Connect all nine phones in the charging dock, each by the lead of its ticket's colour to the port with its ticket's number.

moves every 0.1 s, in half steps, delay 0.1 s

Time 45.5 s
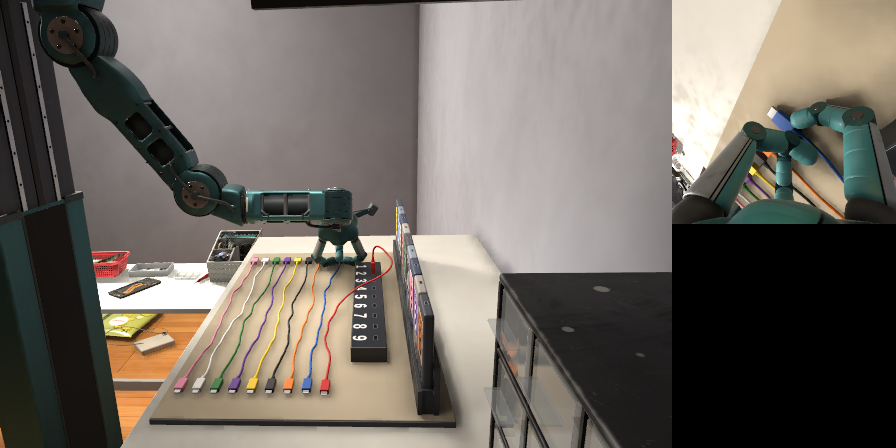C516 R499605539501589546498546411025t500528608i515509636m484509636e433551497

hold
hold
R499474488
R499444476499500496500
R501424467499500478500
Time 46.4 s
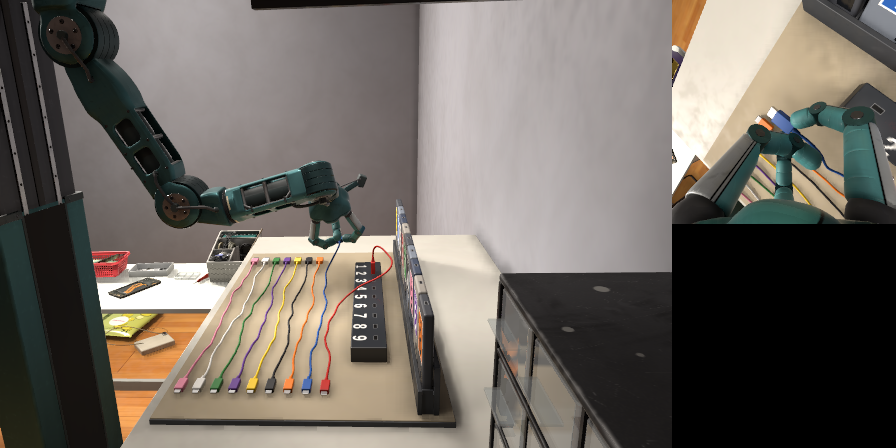C516 R500588532523587544509543410027t500530607i515509636m484509636e423557494

R502464483498500441500
R502470483498500441500
R503472485498500441500
R503474485498500441500
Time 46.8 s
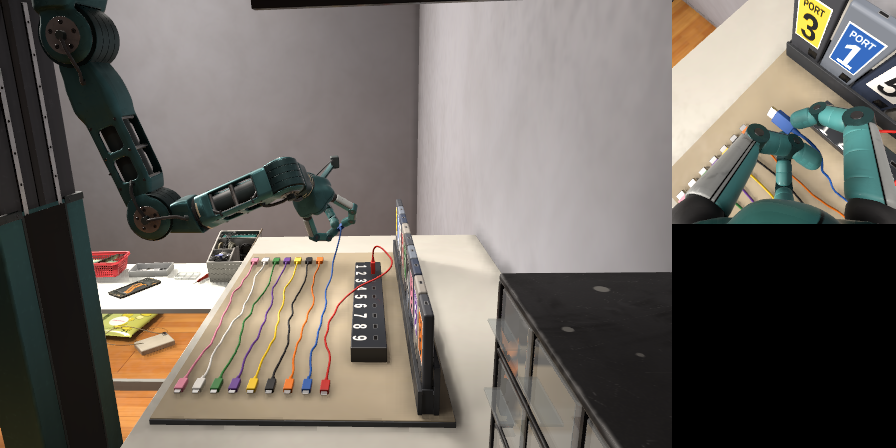C516 R501580528556571542526533409027t500530607i515509636m484509636e409562494

R503478487498498441500
R503482487492496442500
R506486489486494444500
R506486489482494445500
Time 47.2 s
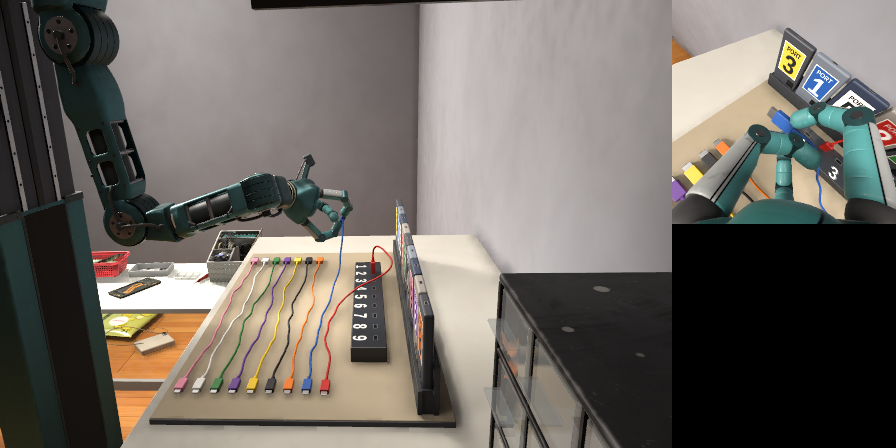C516 R502575525580544541538517409027t500530607i515508636m484509636e398564494

R506490489478494445500
R506490490474496446500
R508492490469498449500
R510494490465502452500
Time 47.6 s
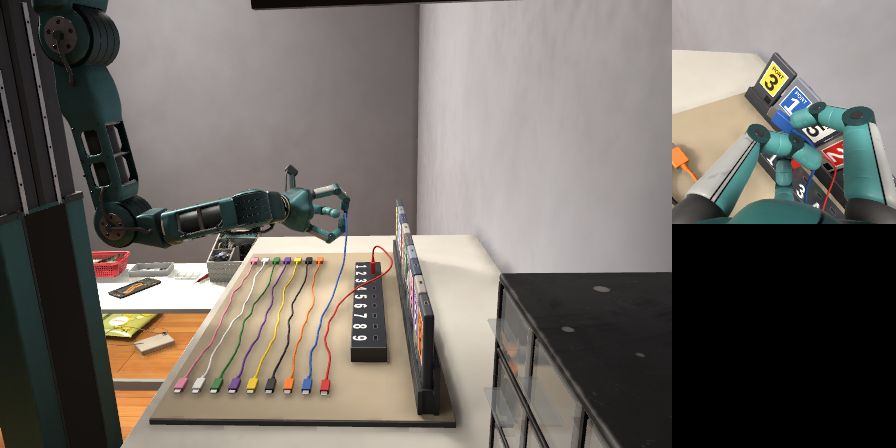C516 R504571523590518540542487410027t500530607i515508636m484509636e394565495

R512496489462504455500
R512498489457506462500
R514500489453510471500
R514504489450514486500
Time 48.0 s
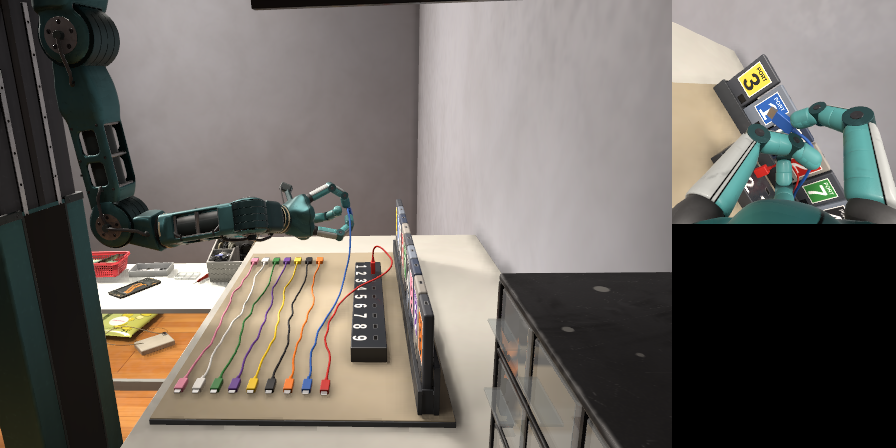C516 R506570521593499535531451418026t500530607i515508636m484509636e392565495

R514506489447516499500
R514510489444516508500
R514512489444516514500
R514516489445516518500
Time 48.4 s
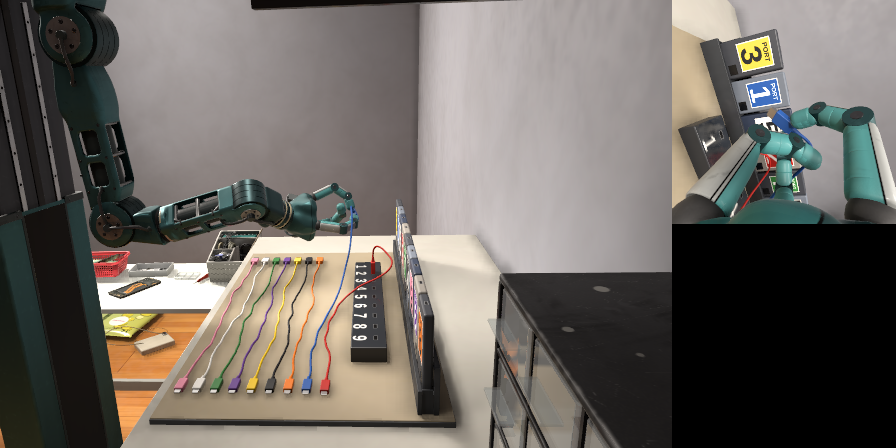C516 R509572518596507526522423440027t500530607i515508636m484509636e392565496

R516518490445514520500
R516524490445512522500
R516530490445510522500
R518540490447508522500
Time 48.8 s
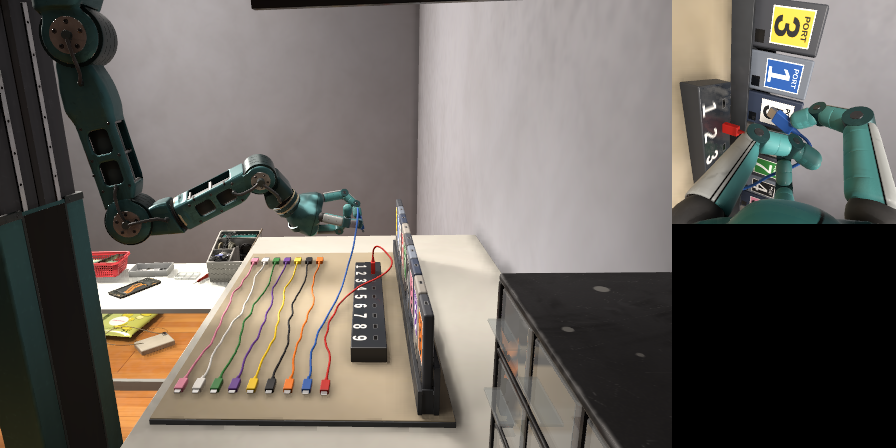C516 R512576515596527510529409470027t500530607i515508636m484509636e399564498

R521550491451506521500
R522560495468504513500
R520564498
R512548497
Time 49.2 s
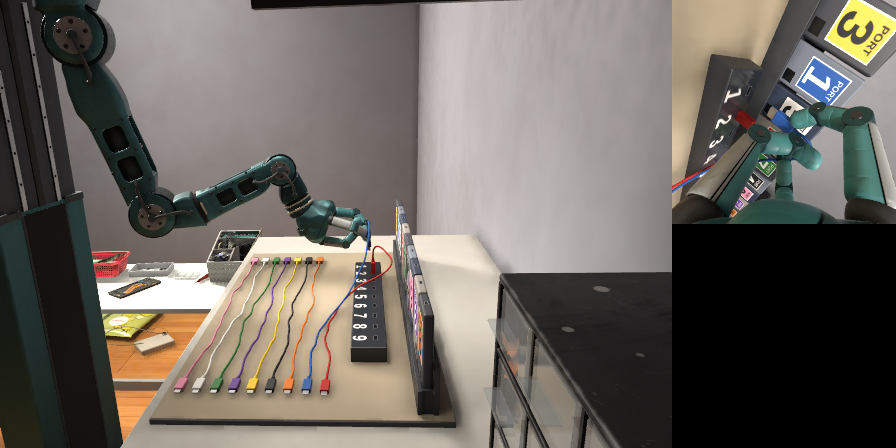C516 R516586513591540495540409498027t500530607i515508636m484509636e408562501

R503524497
hold
hold
hold
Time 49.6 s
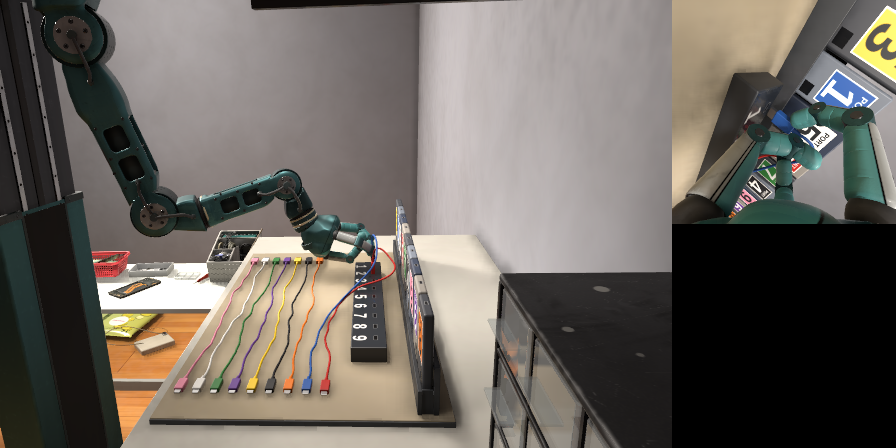C516 R517593513591541494541409499027t500530607i515508636m484509636e408562501

hold
R502502502
R502504502
R502504502
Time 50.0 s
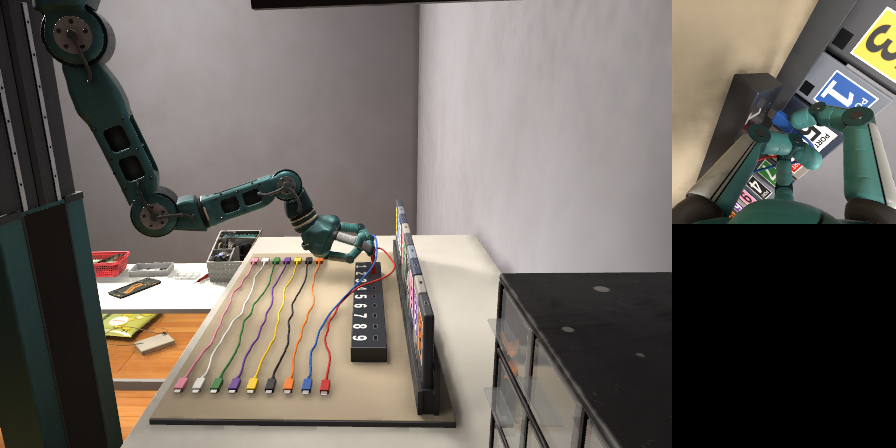C516 R517593513591541494541409499026t500530607i514508636m484509636e408562501

R500504500
R500504500
R500506500
hold
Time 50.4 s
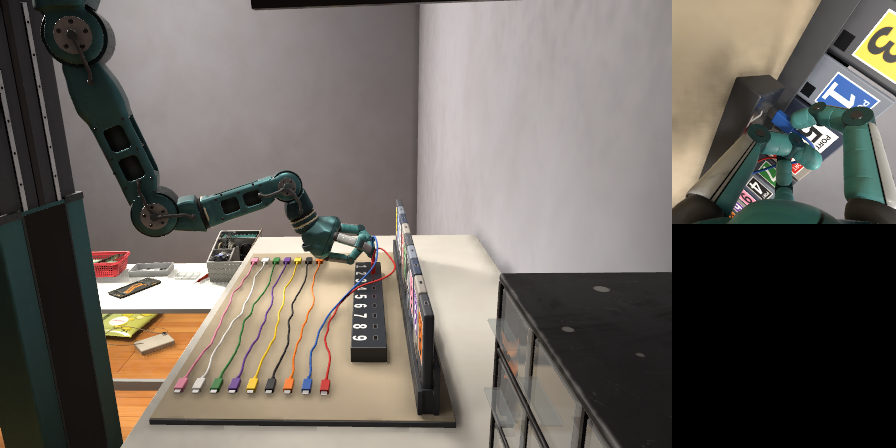C516 R517594513591541494541409499027t500530607i514508636m484509636e408562501

R498504502
R500502500
R503504497
R503504497
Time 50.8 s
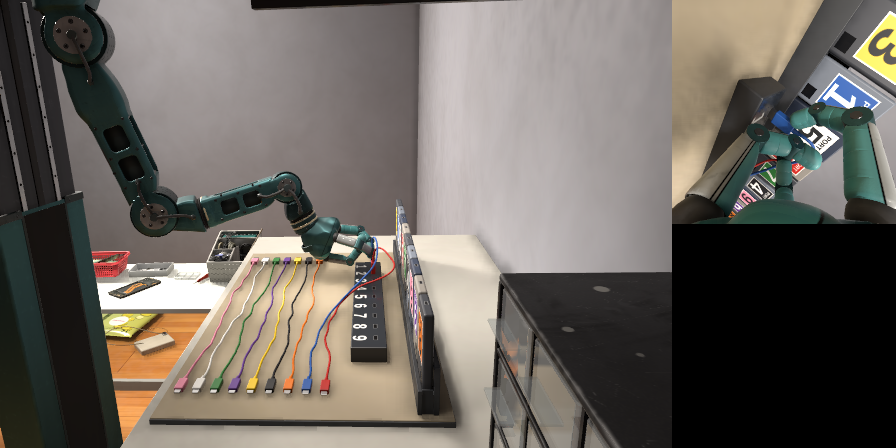C516 R517594513591541494541409499026t500530607i514508636m484509636e408562502

R500504498
R498506500
hold
R500506500
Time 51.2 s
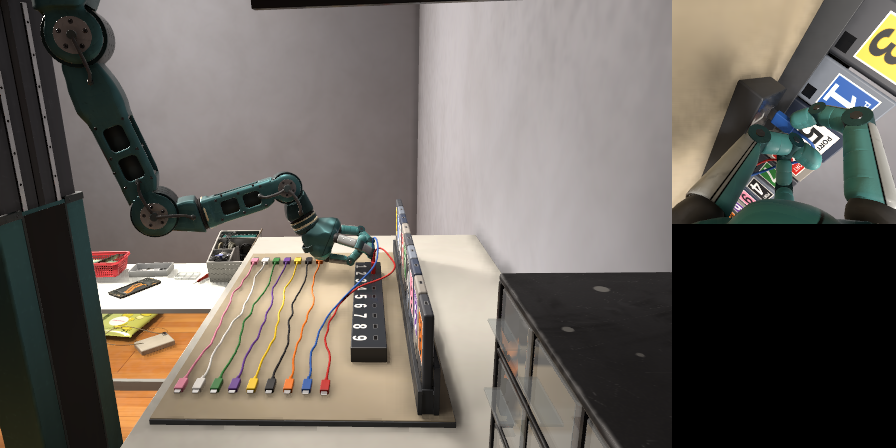C516 R517594514591540494540409498026t500530607i514508636m484509636e408562501

hold
hold
R500508500500500502500
R500510500501500504500
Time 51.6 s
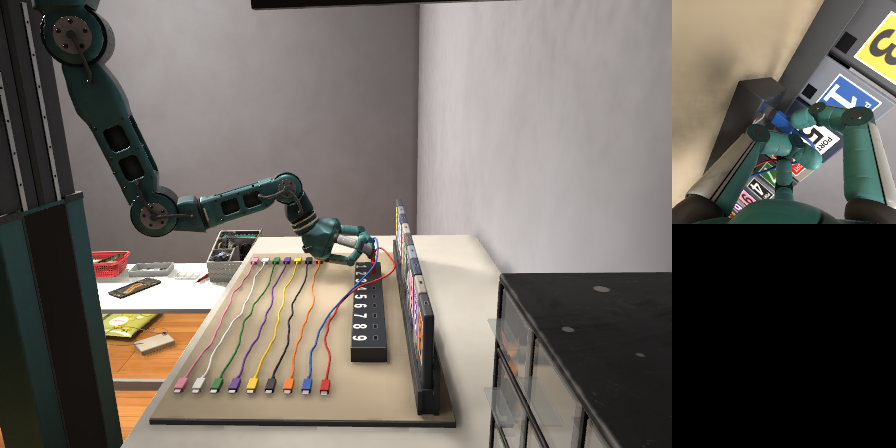C516 R517594514591540494540409498026t500530607i514508636m484509636e408562502

R500510498501500506500
R500512498
R500514500499500506500
R500516500
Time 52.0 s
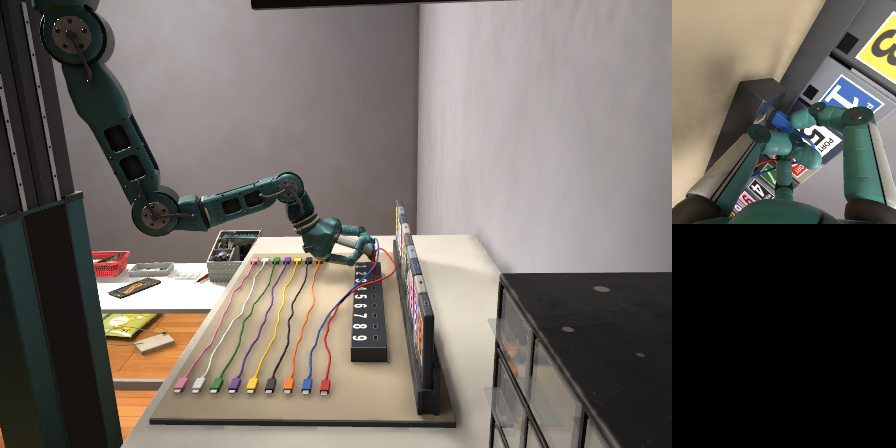C516 R518595513591542494542409498026t500530607i514508636m484509636e409562502

R500516498
R498518498
R498520498
R498522498
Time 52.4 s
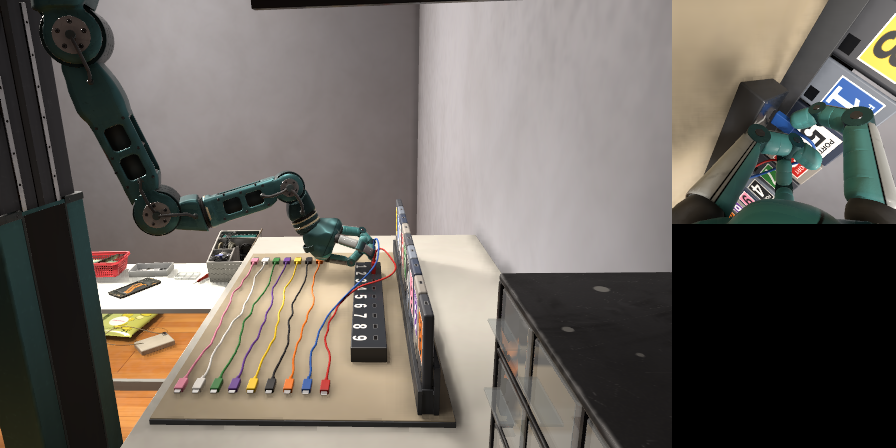C516 R518595514590543494543409498027t500530607i514508636m484509636e410561502

R498524498
R500522498
hold
hold
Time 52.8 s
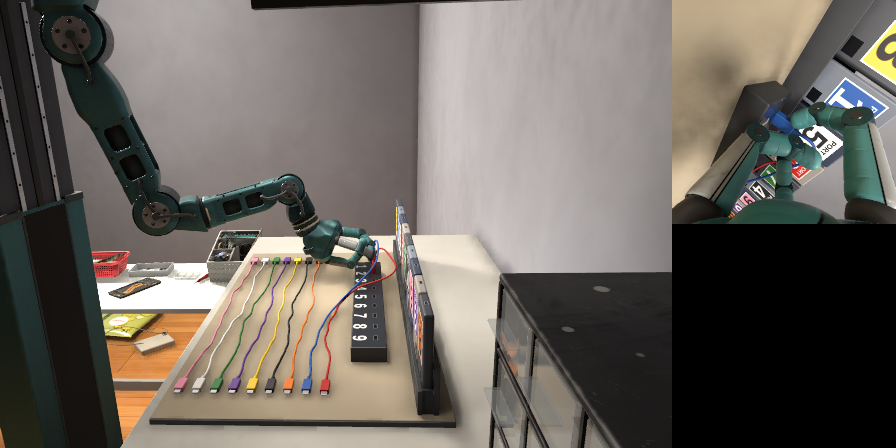C516 R518596514590542494542409498027t500530607i514508636m484509636e409561502

hold
R500510500t500499500
R498504498i485491489m515491489
R500502500
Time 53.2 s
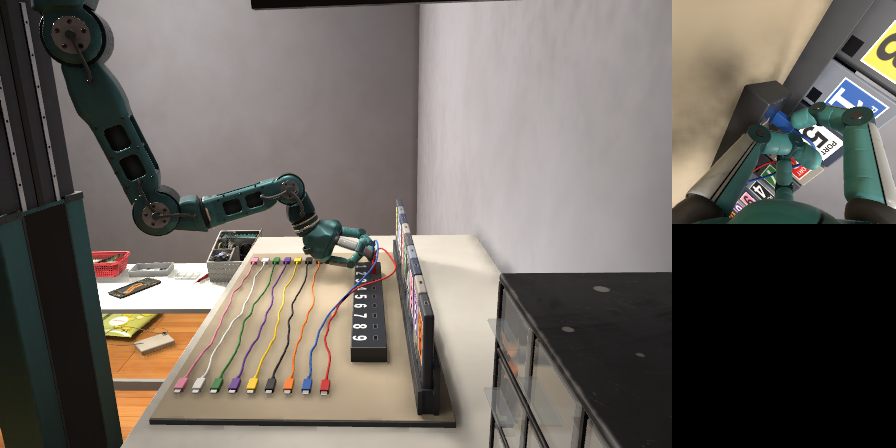C516 R518596513590543494543410498026t500529607i514508636m484509636e410561502

R500502500
hold
hold
Ri501501501m499501501
Ri499499500m501499500
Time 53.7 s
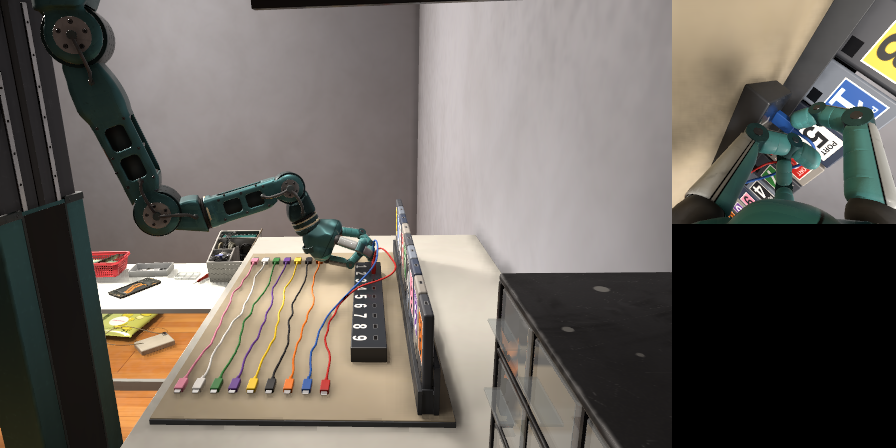C516 R517596513590544494544410498026t500529607i514508636m484509637e410561502

hold
Rm501500500
Rt500499500i499500500
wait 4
R480496500t500501498i498499501m502499501
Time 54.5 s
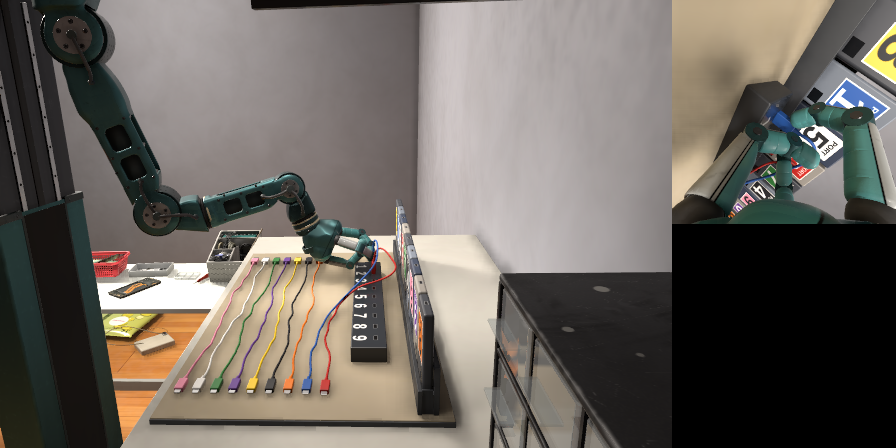C516 R517596513590544494544410498025t500528607i514508637m484509637e409561502

R457490501502502502500
R451478502513508501500t500501498
R462470504523518503500i498499501m502499501
R476474503528524504500t500500499i498499501m502499501
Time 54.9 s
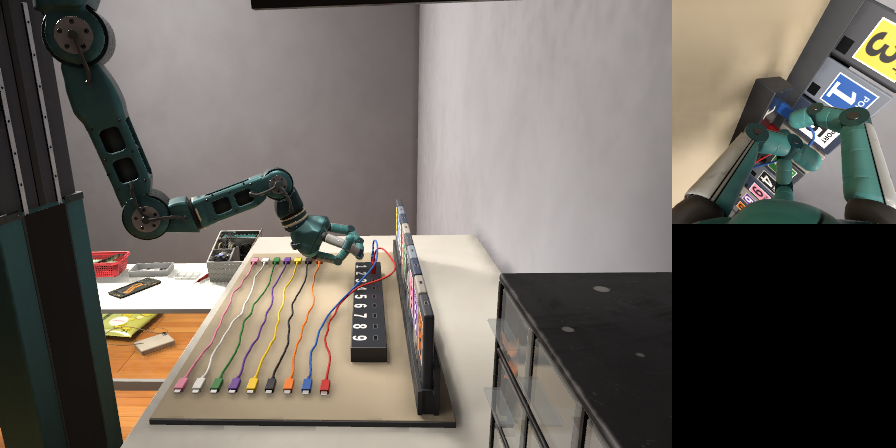C516 R510593514589545493545411492023t500529605i513507638m485508638e404563501

R489482504530524506500t500499500i498499501m502499501
R495488503532524507500i498499500m502499500
R497490505533524509500t500499500i498499501m502499501
R495492505531522510500t500500499i498499500m502499500
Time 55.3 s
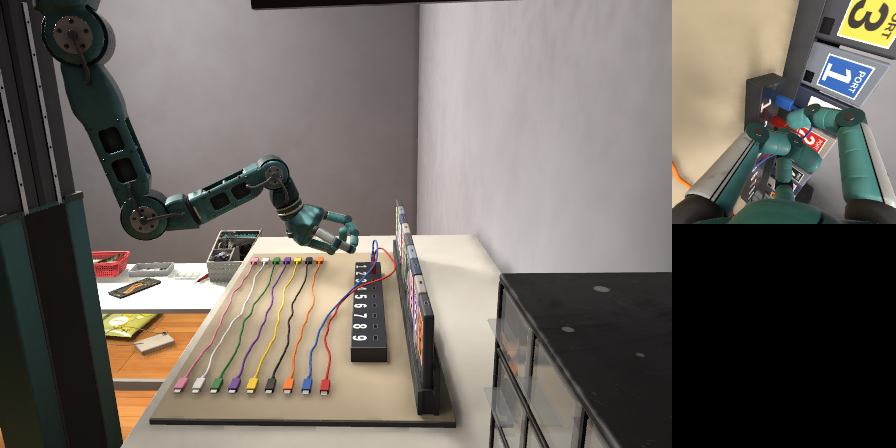C516 R507590515585551488544418465020t500528604i511506639m487507639e403563501

R495494507531522510500i498499500m502499500
R495496507529522512500t500500498i498499500m502499500
R496496509530522514500i498499500m502499500
R496496509530522514500i498499500m502499500
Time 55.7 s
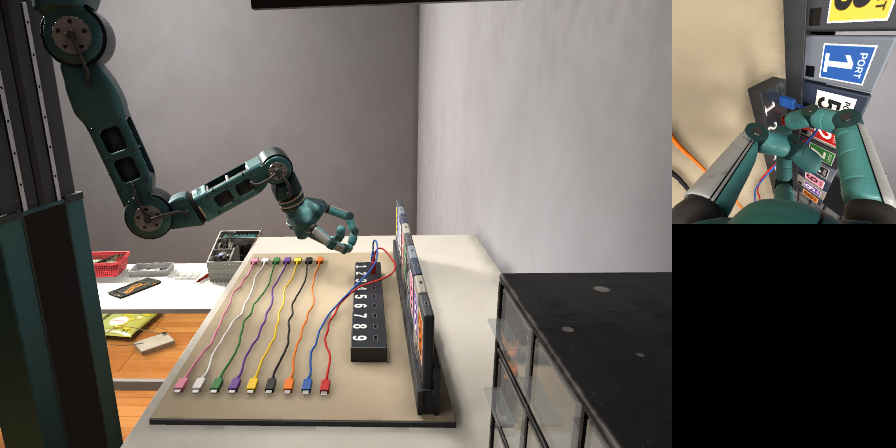C516 R506589516579560487543431442017t500528603i509505639m490506640e406563500

R494498511530520516500t500501501i498499500m502499500
R494498511530520516500i498499500m502499500
R494496511530520518500t500500499i498499500m502499500
R493496514530520518500t500499500m502499500
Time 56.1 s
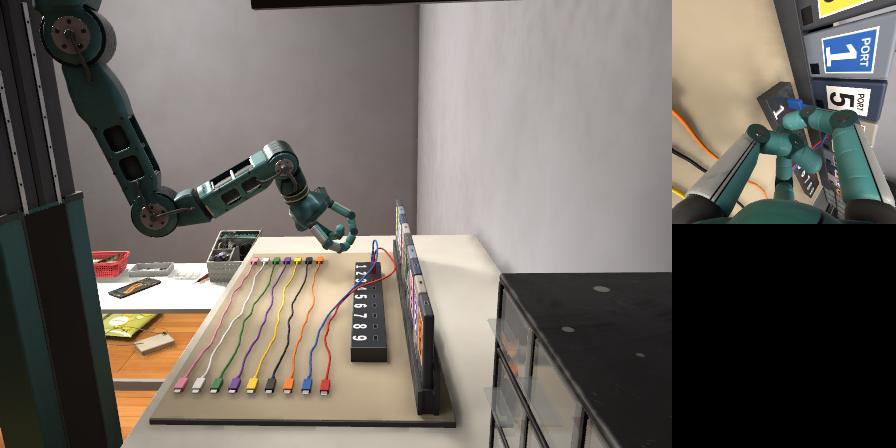C516 R505589519570570490539450422014t500529603i507504639m491505640e409562500

R491496516529518520500i499499500m502499500
R491496516529518520500t500499500i499499501
R491496516529518520500t500500499m502499501
R487496517527516523500i499500501m502499500
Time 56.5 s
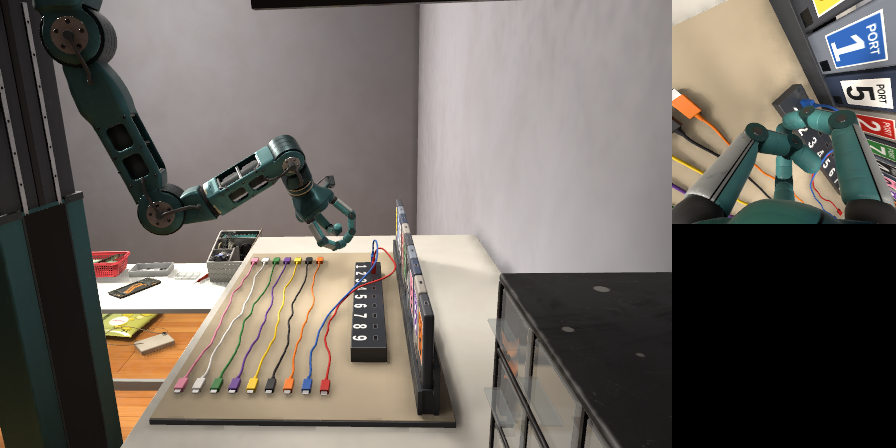C516 R502588522559581497533473409013t500527602i506504640m492505641e413561500

R487494517528514525500i500500501m502499500
R487494517528514525500t500501501m501499501
R486494519528514525500i500500501
R486492519526514527500t500501502i500500501
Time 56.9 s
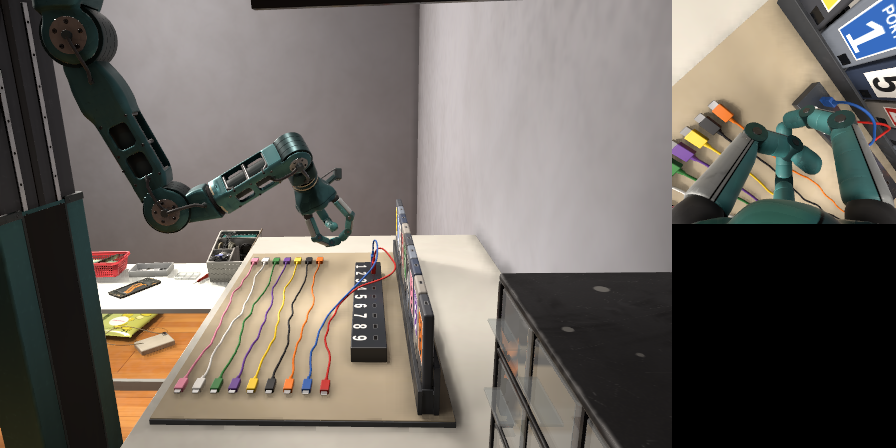C516 R499587526545589509525497403013t500528602i507504642m492504642e416559499

R485490517526512527500t500500501i500500501m500500501
R485490517524512527500t500499500i500500501m500500501
R483492518525510529500t500499500i501500501
R483494516525510529500t500499500i501500502m499500502
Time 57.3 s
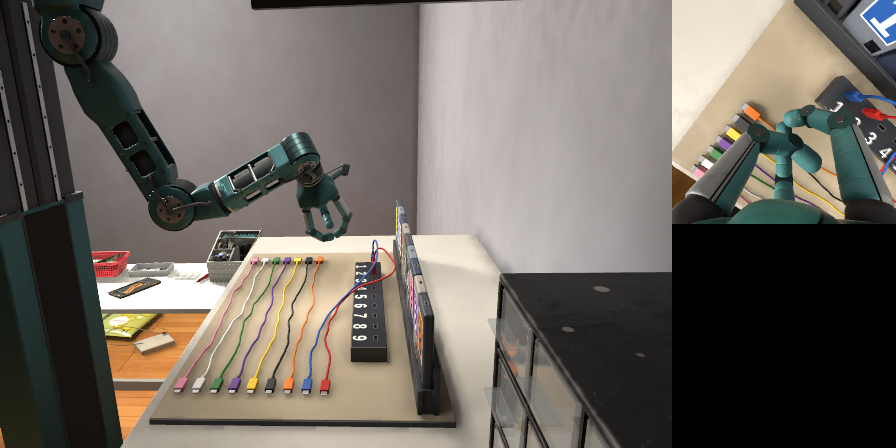C516 R496586530531593520516516403014t500528603i508504643m492505644e420558498

R483498516527508529500t500500499
R483504514527508529500
R482514512525508529500t500500498i501501501m499501501
R479542509518508525500t500500499i501501502m499501502
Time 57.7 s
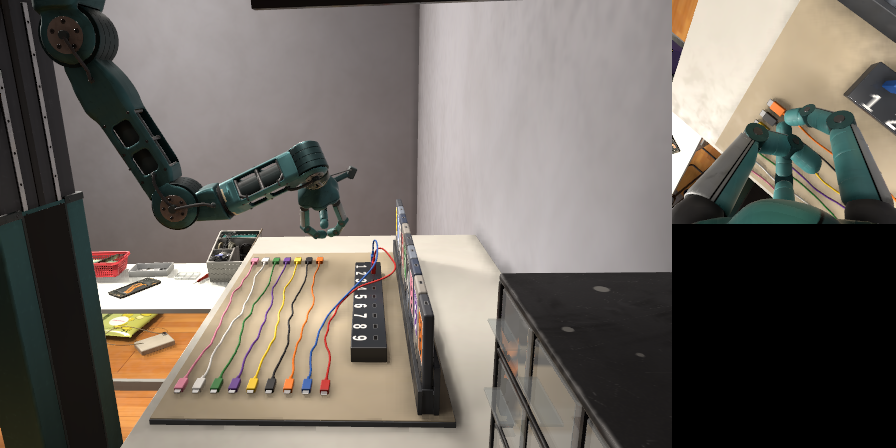C516 R492586534511592538503538408015t500528602i509505645m491505646e422557496

R480562504512506518500t500500501
R486548503506502511500i501501502m499501502
R494518501503500503500i502501502m498501502
Rt500500499
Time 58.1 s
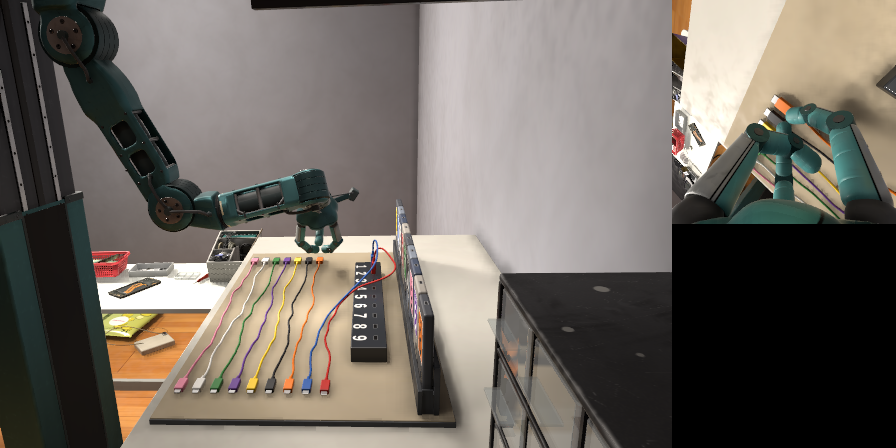C516 R488595535502589545495545411018t500528603i510506648m489506648e421558495

Ri502501502m498501502
R500502500t500501501i504503504m496502504
R500516500
R500530500t500501502
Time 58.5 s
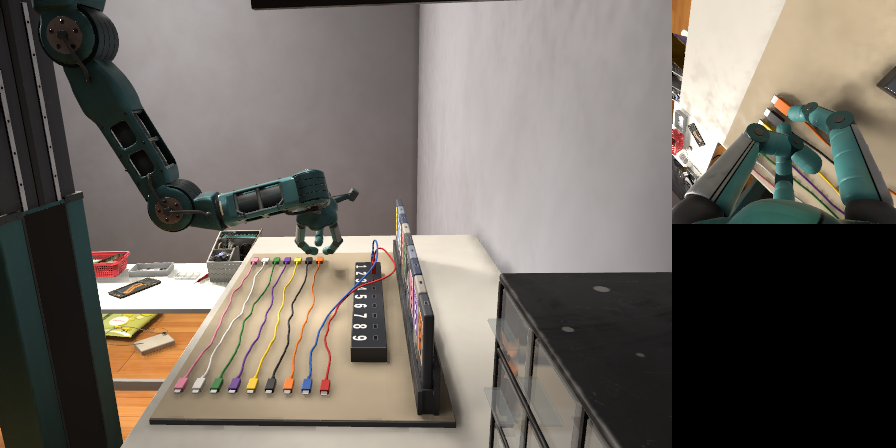C516 R488595535502589545495545411023t500528603i514508651m486508651e421558495

R500530500t500501502
R500522500t500501502
R500512500t500500502
hold
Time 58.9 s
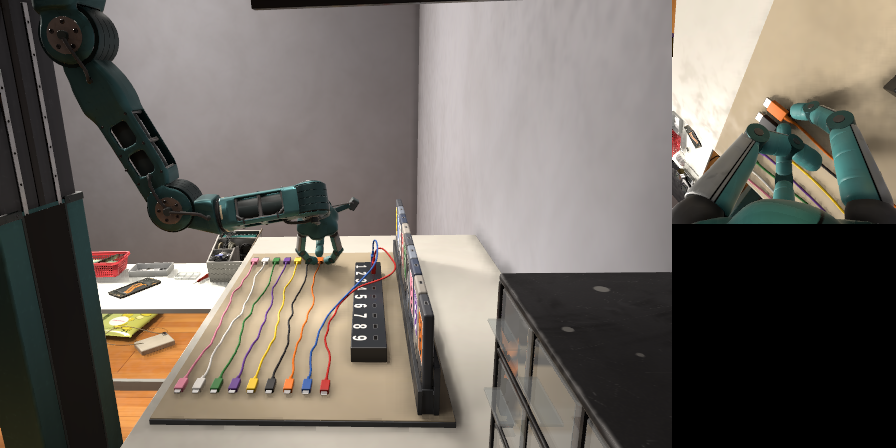C516 R488600535502589545496545411026t500530606i515509652m485509653e420558495

R508500498
R518500498
R524500499
R522500499
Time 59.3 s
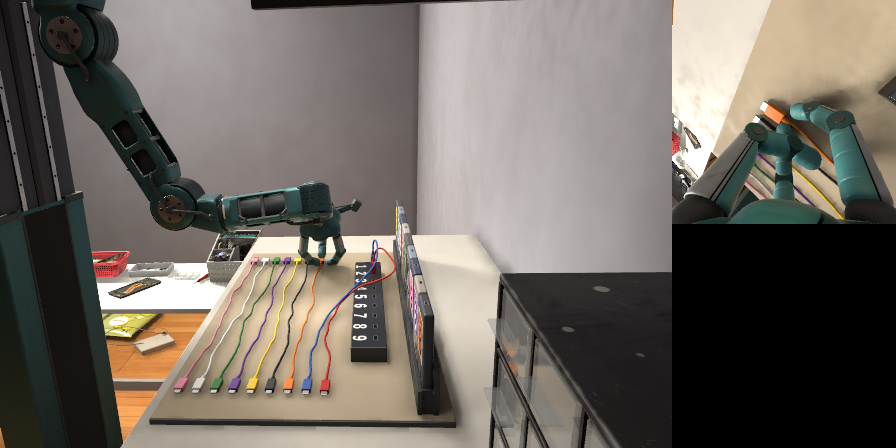C516 R490601535502589545495545411026t500529606i515509652m485509653e422557495

R522500499
R520498500m500500499
R512492499
R500486502
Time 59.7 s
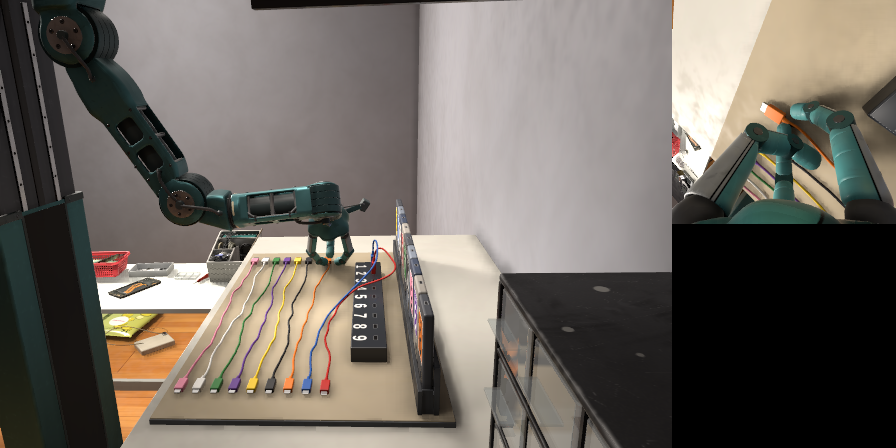C516 R495601535502589545495545411026t500529606i515509652m485509652e426555495

R493476504
R487472507
R493478506m500500501
hold
